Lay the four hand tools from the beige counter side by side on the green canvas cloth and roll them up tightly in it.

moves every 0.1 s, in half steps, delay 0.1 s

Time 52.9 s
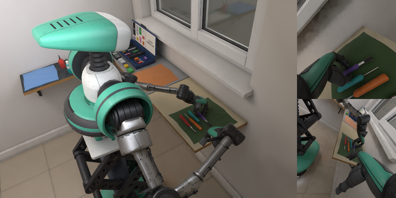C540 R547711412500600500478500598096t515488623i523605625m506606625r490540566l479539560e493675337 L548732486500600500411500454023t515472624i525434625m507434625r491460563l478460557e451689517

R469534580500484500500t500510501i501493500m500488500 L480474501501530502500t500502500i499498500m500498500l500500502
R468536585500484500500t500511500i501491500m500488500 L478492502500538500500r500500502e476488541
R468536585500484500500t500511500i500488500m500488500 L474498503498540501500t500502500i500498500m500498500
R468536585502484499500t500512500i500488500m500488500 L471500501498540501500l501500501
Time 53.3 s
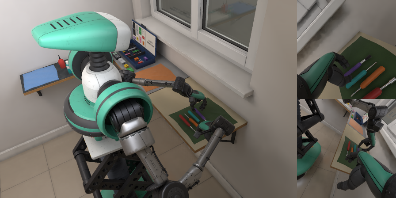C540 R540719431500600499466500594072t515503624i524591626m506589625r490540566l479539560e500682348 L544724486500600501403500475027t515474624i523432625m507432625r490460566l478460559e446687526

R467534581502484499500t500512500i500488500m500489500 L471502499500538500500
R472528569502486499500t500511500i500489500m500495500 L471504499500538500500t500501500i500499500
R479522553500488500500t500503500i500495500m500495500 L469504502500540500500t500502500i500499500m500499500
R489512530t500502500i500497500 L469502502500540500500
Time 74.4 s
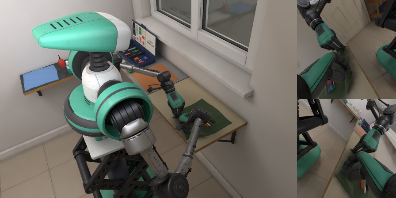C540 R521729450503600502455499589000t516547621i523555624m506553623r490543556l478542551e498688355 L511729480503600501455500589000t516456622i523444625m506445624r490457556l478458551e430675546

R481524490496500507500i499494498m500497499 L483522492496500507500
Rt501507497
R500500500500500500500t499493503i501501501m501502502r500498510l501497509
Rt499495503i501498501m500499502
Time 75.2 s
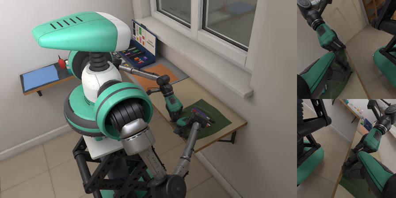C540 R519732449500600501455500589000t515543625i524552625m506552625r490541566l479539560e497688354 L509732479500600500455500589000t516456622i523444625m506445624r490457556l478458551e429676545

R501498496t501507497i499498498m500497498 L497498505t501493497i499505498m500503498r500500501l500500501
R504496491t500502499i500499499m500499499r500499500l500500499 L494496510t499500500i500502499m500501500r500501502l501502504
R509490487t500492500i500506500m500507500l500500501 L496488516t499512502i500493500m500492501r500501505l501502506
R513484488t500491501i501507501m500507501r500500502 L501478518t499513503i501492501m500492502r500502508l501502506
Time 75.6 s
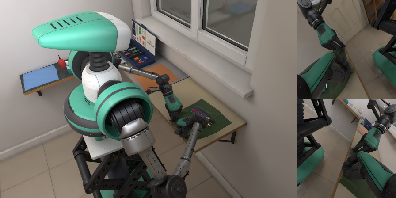C540 R520731447500600501455500589000t515542624i524553625m506553624r490540565l479539558e497687353 L508731481500600500455500589001t515459623i523443624m506444624r490458559l479460555e428675546

R523472492t500492501i500506501m500507501l500500501 L515466525501498498500t500513502i500492501m500492501l500501504
R536460495t500490500i500509500m500509500 L533460533t500512501i500491501m500491501r500501504
R556464510501504496500t500487500i500512500m500512500 L557468543503496495500t500512500i500489500m500488500l500500501
R576480532504506493500t500486500i500514500m500513500 L579480552504492491500
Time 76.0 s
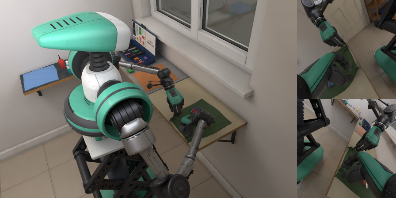C540 R527724447502600501456500590021t515529624i524565625m506565625r490540566l478539559e501686354 L515724488503600501454500589030t515476625i524430626m506430626r490460566l478461559e431672547

R586490546506506490500m500509500 L593490555505490488500
R589492549506506490500 L595492556507490488500
R589492549506508490500 L595496556507492488500
R589492549506508490500 L595502554505492488500
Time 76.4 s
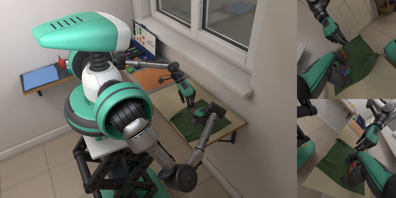C540 R544723456507600504459499591039t515520624i524574625m506574625r490540566l478539559e508687363 L533722499509599505448501586040t515480625i524426625m506425625r490460566l479461559e438672545

R587496548506508490500 L591514549504494491500
R587502548504506491500 L586526544
R584516546502504493500 L574530537
R581526541 L561524530499500498500
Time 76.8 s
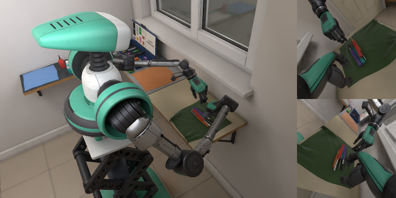C540 R565724467513599507464499593040t515520624i524574625m506574625r490540566l478539559e517684381 L554727510513599507446501584040t515480625i524426625m506425625r490460566l479461559e454672537

R569528534 L538516519
R555522529
R534514518
L498498501
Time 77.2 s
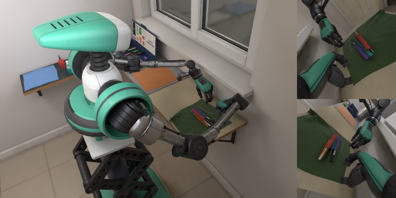C540 R577728473513599507464498593040t515520624i524574625m506574625r490540566l478539559e522680393 L559729512514599507446502584040t515480625i524426625m506425625r490460566l479461559e459671534

hold
hold
R500512500502500499500 L502512499498500499500
R500524500504500501500 L500524500496500499500
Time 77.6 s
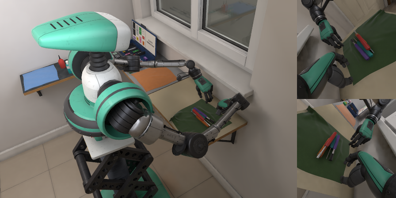C540 R578729473514599507464498593040t515520624i524574625m506574625r490540566l478539559e522680393 L559729512515599507446502584040t515480625i524426625m506425625r490460566l479461559e459671534

R500526500 L500528500
R499520498 L500520500
R498512499 L499512498499500498500
hold
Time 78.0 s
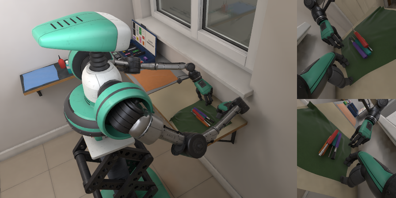C540 R578734473513599509464497593040t515520624i524574625m506574625r490540566l478539559e521681394 L559734512515599505446504584040t515481625i524426625m506425625r490460566l479461559e459673532

hold
hold
R502502499
hold
Lt501500500
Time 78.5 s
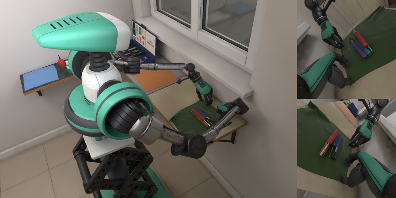C540 R578734473513599509464497593040t515520624i524574625m506574625r490540566l478539559e521681394 L559734512515599505446504584040t514481624i524426625m506425625r490460566l479461559e459673532

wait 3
R500502500
R500504500
hold
Lt502500500
hold
hold
R500504500 L500502500
Rt500504500i500497500m500497500 Lt501497500i500503500m500503500
R499506504i500498500m500499500 L501504498i500502500m500502500
R498506507t500509499i499496500m500497500r500500498l501501499 L505504495t501492499i500504499m500504499r500499498l500500499
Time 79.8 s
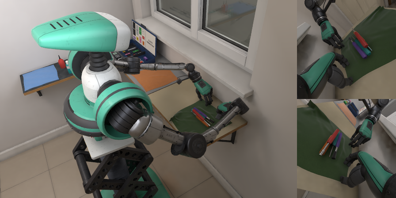C540 R578734473514599509464497593038t515520624i524573625m506573625r490540566l478539559e521681394 L559734512515599505446504584038t514480624i524427625m506427625r490460566l479461559e459673532

R496506509t501515497i499494499m500494498r500500497l501500497 L506504492t502486497i499506498m500506498r500500497l501500497
R496506509t502518496i499492498m500492498l501500497 L506504492t502486497i499506499r500500497
R496504509t502514496i500493498m500493498r500500497 L506502490t501488498i499506500m500505499r500500497l501499497
R498504507t501508498i500494499m500495499r500500497l500500498 L506500490t500495500i500503500r500500497
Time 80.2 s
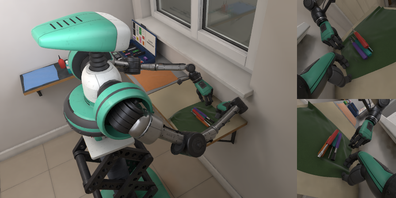C540 R577735475513599509464496593015t516536621i523566624m506566623r491540563l479539557e521681395 L560735511515599505446504584019t516468622i523434624m506433624r490460563l479461557e460673531

R498502507m500496500l500500498 L506500490i500502500m500503500r500500497l500500498
R498502507t500503500i500496500r500500497l500501498 L506500492t500502501i501499501m500501501r500500497l500500498
R496502509t500503500i500497500m500497500l501501498 L506500492t500499500i500501500m500502500l500500498
R496502509t500504499i500497500m500497499r499500497l500501498 L504502493t500500501m500501500r500499498l500499498
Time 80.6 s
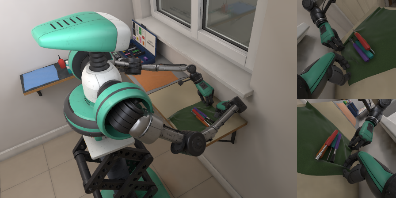C540 R576735477513599509464496593004t517542620i523560623m506561623r491540560l479539554e521681396 L561734509515599505446504584013t516465622i523437624m506436624r490460559l479460554e461673530

Rt500504499i500498500m499496499r499501498l500501498 L503502495t500498500i500501500m500502500
Rt500504499i500499500r500501498 Lm500502500l500499499
Ri500499500m500498500l500501499 Lt500496499i500502500m500503500r499499499l500499499
Rt500505499i500498500m500498500r500501499 Lt500494499i500503500m500503500
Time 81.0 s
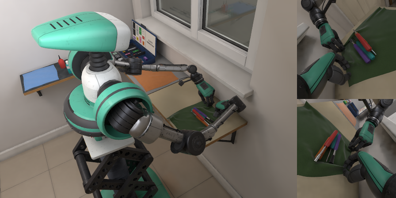C540 R576735478514599509464497593000t517544620i523557623m506557622r490541557l479541552e521681397 L561734508515599505446504584011t516464623i523439624m506438624r490459557l478459552e462673529

Ri500497500m500498500l500501499 Lt500494498i500504499m500503499r500499499
Rm500498500r499501499 Lt501494498i500504499m500504499r500499499
Rt500506498i499496500m500498500r499501499 Lt501494498i500504499m500504499
Rm500498500r500501499 Lr500499499
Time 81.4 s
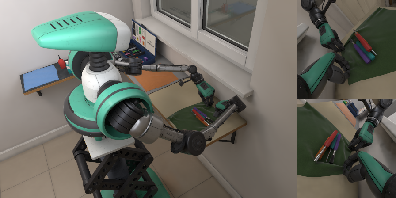C540 R576735478513599509464496593000t516544621i523556623m506555623r490542556l478542551e521681397 L561735508515599505446504584000t516457621i523443623m506443623r490458556l478458551e462673529

Ri499496499m500497499 Lt500496499i499503500m500502499
Rt501508497i500496499 Li499503500m500502500
Lt500496499i499504500
Lt501495499i500504499m500503500
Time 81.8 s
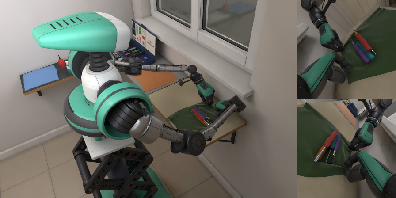C540 R576735478514599509464496593000t516544621i523556624m506554623r490543556l478542551e521681397 L561734508515599505446504584000t516454620i522445624m506445623r490457556l478458551e461673529

Rm500497499 Lt501495499i500504499m500503499
Rt501509497i499495498 Lt501494498i500505498m500504498
Lm500503499
L500500500t501495498i499504499r499500500
L499492502t500502501i499500500m500499501r500500503l501501502
L496488507t499512503i500494501m500493502r500502508l501502505e497490513
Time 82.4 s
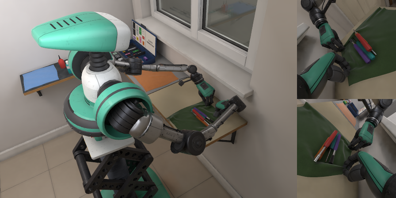C540 R576735478513599509464496593000t516544622i523556624m506555623r490543556l478542551e521681397 L561734508515599505446504584000t516454621i523446624m506447623r490457556l478458551e461673529

L494490510t499520503i501487501m500486502r500502506l501502507e495492514
L493494512t499512502i501494501m500493501r500501503
L492496510t500510501i500493501m500492501r500500502l500500503
L494494510t500510500i500491500m500490500r500500502
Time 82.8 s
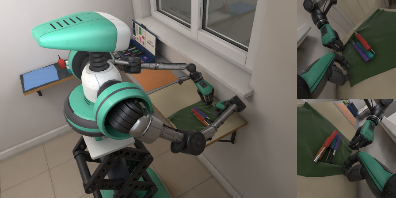C540 R576735478513599509464496593000t516544622i523556624m506555623r490543556l478542551e521681397 L560733510515599505446504584019t515470624i524436625m506436625r490459563l479461558e460672532

Lt500510500i500490500r500500502l500500501
Lr500500502
hold
Lr500501501
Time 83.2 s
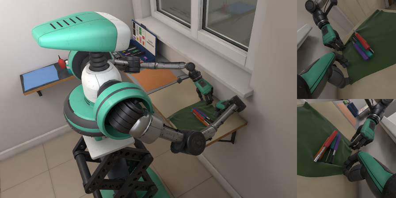C540 R576735478513599509464496593000t516544622i523556624m506555623r490543556l478542551e521681397 L559732511515599505446504584039t515480624i524426625m506426625r490459566l479461559e459672533

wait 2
L502510499502502501500
L502518499502504501500
hold
L500504500500502500500
